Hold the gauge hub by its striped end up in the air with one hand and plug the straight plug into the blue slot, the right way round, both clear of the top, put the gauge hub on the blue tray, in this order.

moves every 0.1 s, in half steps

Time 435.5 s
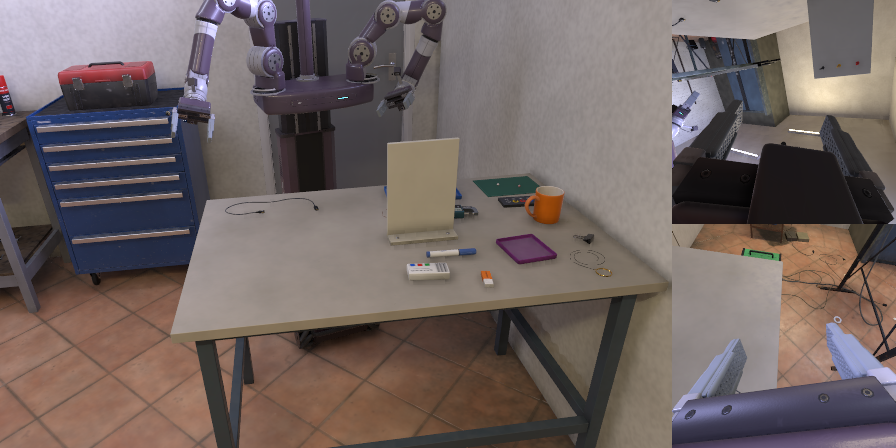C526 R390607624504556417407472476094e410515698 L548612698465518408585465461094e590536750

R500498500500500500496
R506502501502500498500 L504500503502500498500
R516506500504498499493 L511504508505500495497
R535514499509496495500 L524508514508500487500
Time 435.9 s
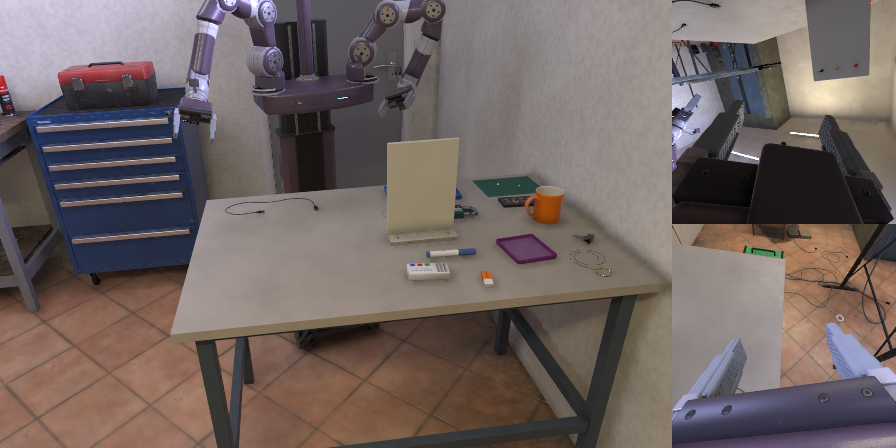C526 R392608624506558418407473475094e411515698 L550612699466521408584463460091e589535751

R557522496515494492489 L540514518513498480500
R576530495520492489500 L549520523518498472500
R588534494522492487496 L555522526521498469497
R592536495524492487500 L559522526521498469500
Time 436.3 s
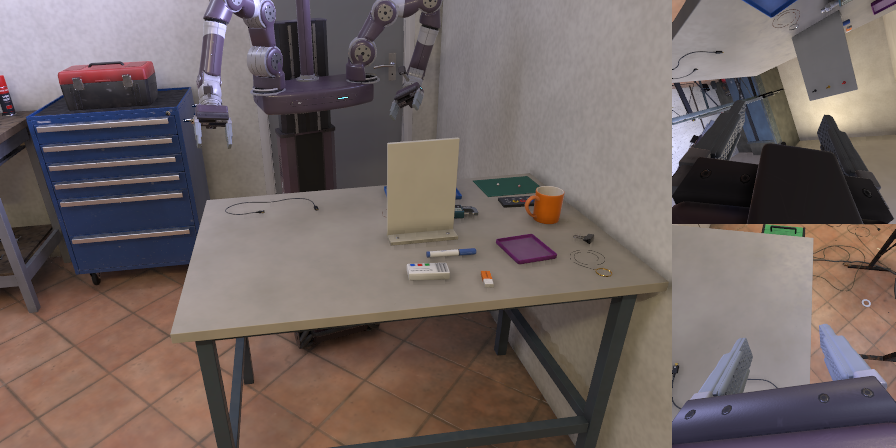C526 R407614623513567427407483468079e416515693 L559616704472536411577454457088e586527755

R593536497526490489497 L561522529523498469500
R593536501525492491500 L561520529523498469500
R592534505523494493496 L560518531523498469497
R594532507523494497500 L560520533523498469500
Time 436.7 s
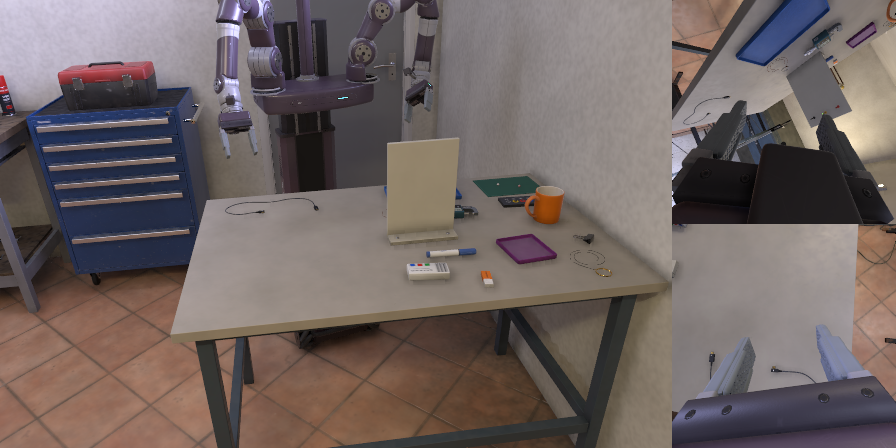C526 R429623622522579443408497461072e423515686 L574621711486557419564444448085e581520758

R593532513522494501496 L560518533525498469500
R591530515520496503500 L560518533525498469500
R591528517518498504497 L562516535525500469497
R593522517515500508500 L561514537524500471500
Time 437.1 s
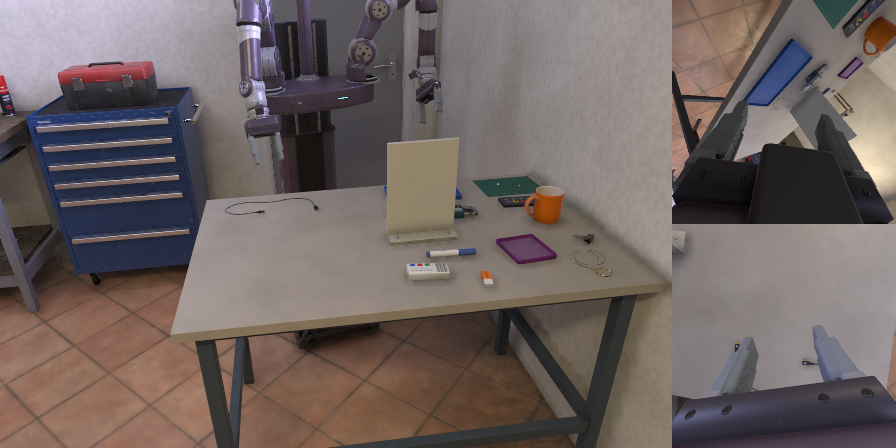C526 R449629625520587455409499459065e435517682 L588625718501572431552441438082e577515758

R591518517509500509496 L561514539524498471500
R590514519505500509500 L561512541526498471500
R590510521501500508496 L559510543526500471497
R592506523495500507500 L561508543526500471500
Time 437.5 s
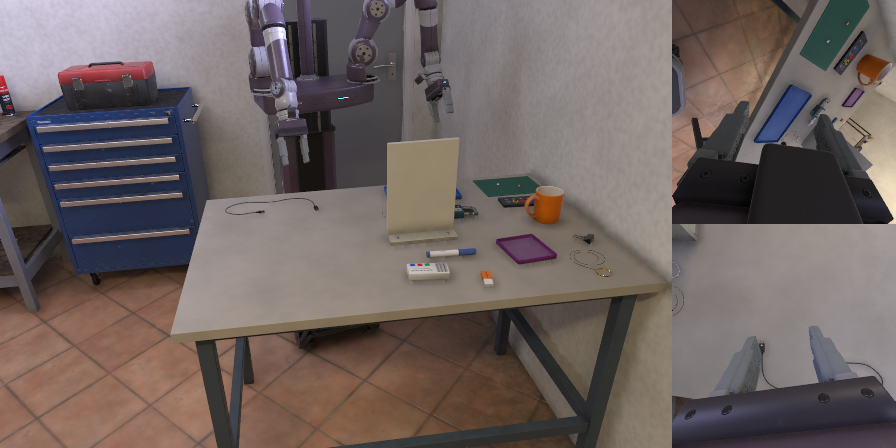C526 R469633629513590458409494459057e448523688 L601628726517582445539443428079e574514758

R591502525491500505497e529548567 L560508545528500474500e494498497
R591496525488500500500 L560504549530500474500
R592492521484500498496 L560502549530500474497
R590488523482500496500 L559500551532500476500
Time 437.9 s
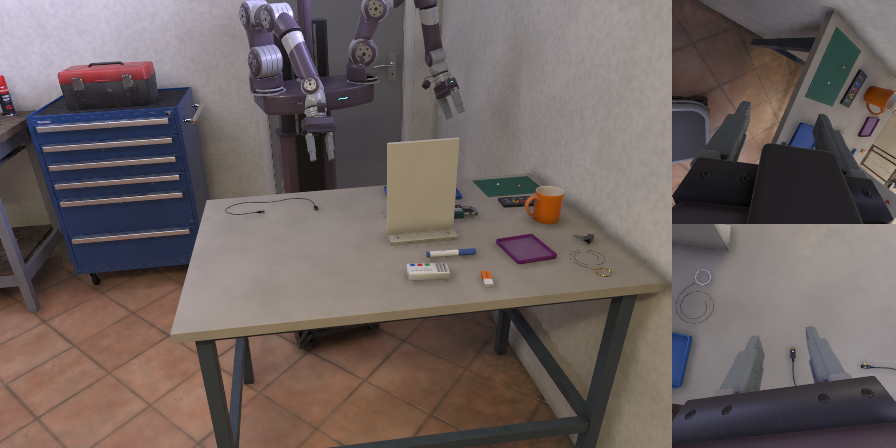C526 R490632634511585449409488461050e453533702 L615629737533587463529453417076e573513758

R589484527483498492497 L559496555533502478500
R591482531484496488500 L557492556533502480500
R588480535484496486496 L556490560535500483497
R585478538484496484500 L554488564537500483500
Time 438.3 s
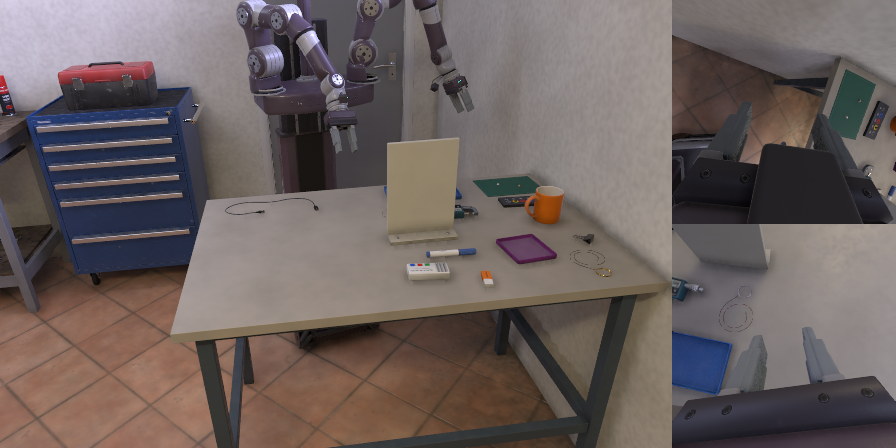C526 R510628641518577439408491461043e460535706 L628628750545588485523472407073e570515758

R585476542482494481496 L553484566536500485500
R579476541485494480500 L549480566536500487500
R572480536486494482497e528502516 L546478563534500491497e474526498
R555484528490496486500 L535482549527500492500
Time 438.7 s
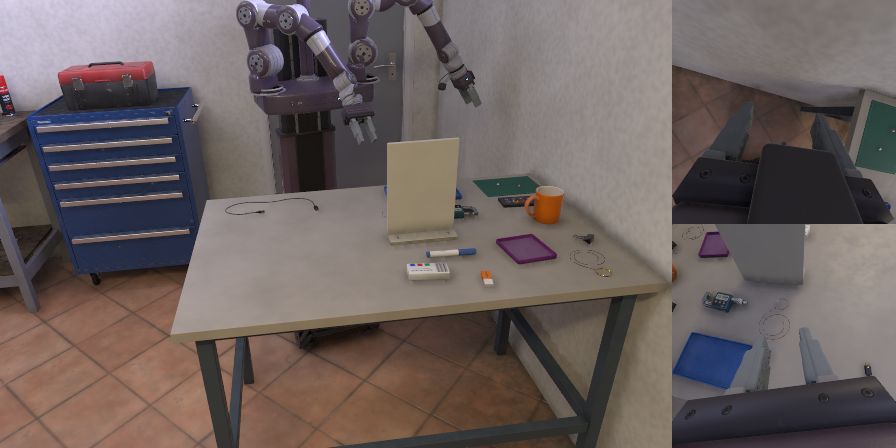C526 R526623650530567432409498458036e465535711 L638625763552586506521494402070e564521758

R536490517493496491500e519498507 L526488534519498493500e488524500
R517494508e510500503 L512492518510498497500e488518498
R504496503e504498503 Le496508499
R498498500500500498500
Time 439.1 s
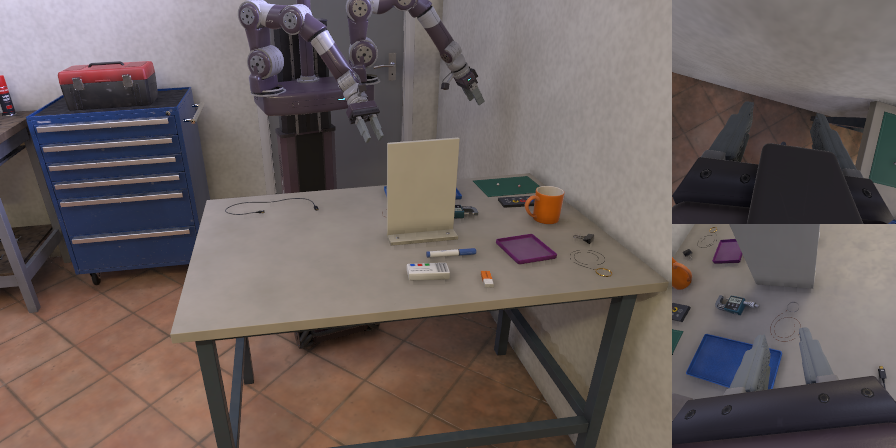C526 R530622652533565431410500457036e468535712 L641623766553584512522500402070e562524758

hold
hold
hold
hold
R496498499 L494498499
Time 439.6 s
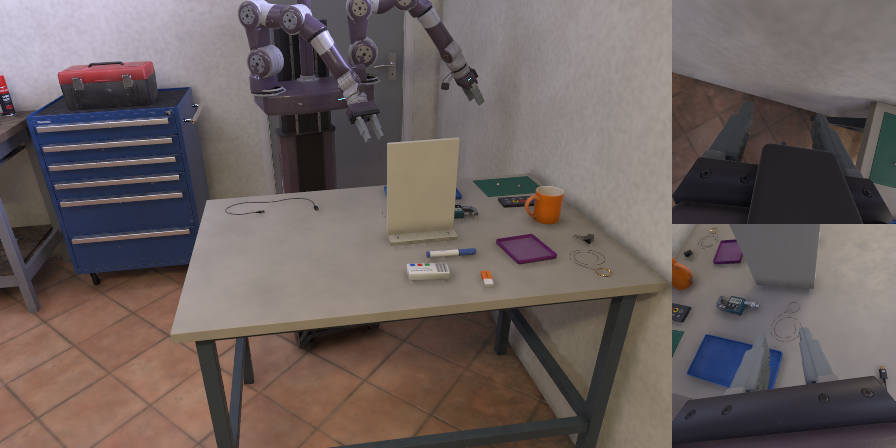C526 R530622652533564431410500457036e468535712 L641624766553584512522500402070e562524758

hold
R496498499
hold
hold
hold
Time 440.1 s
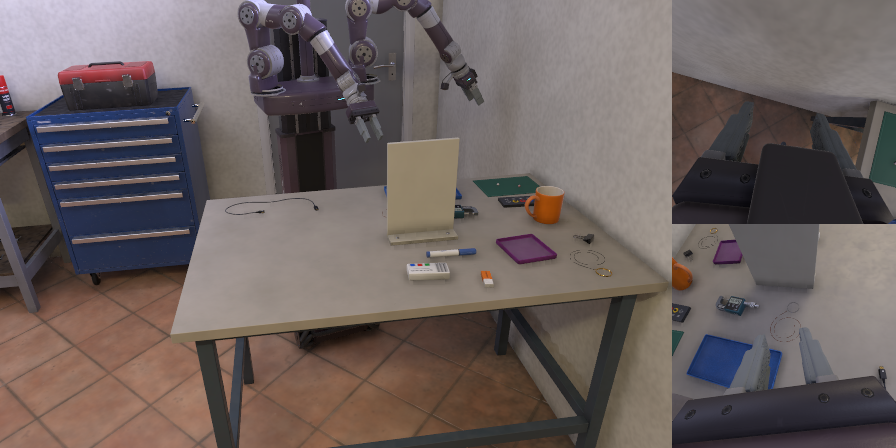C526 R530622652533564431410500457036e468535712 L640624766553584512522500402070e562524758

B500496499
B500490498
B500482497
B499475495
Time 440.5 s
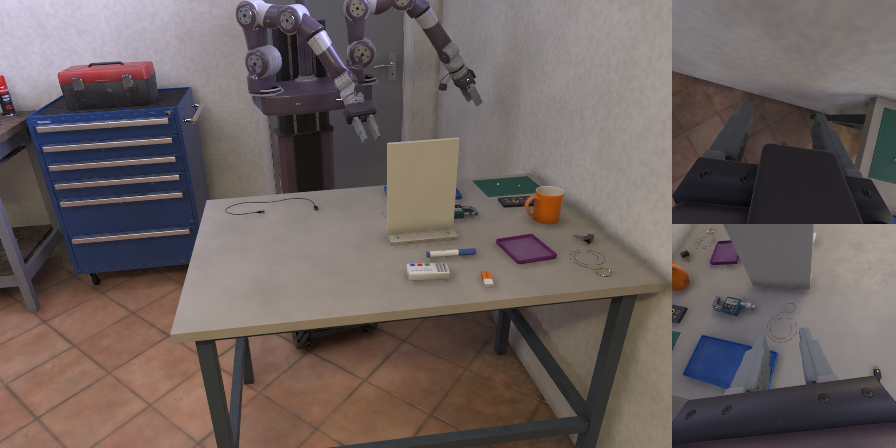C526 R526622650532564431409500458036e463535710 L637624764553584511521500402070e558524756

B499469494
B499463493
B499456491
B498451490
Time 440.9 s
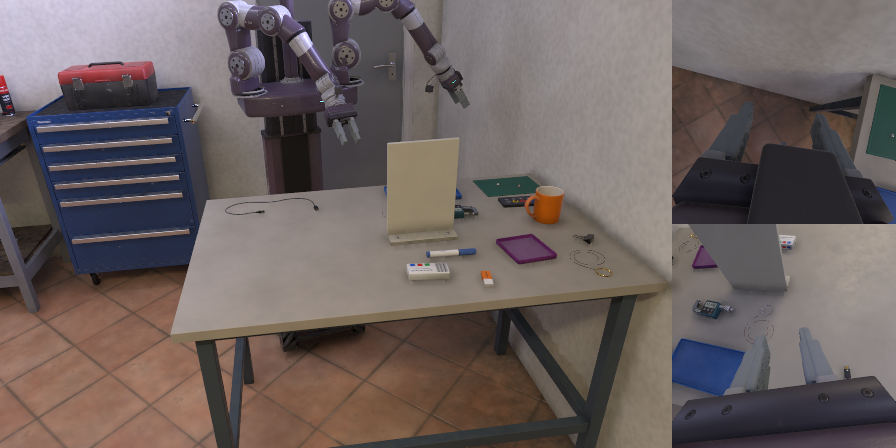C526 R508622644531564430408500460036e447535706 L622624756553584510519500402070e543524750

B498446490
B498441489
B498437488
B498434487
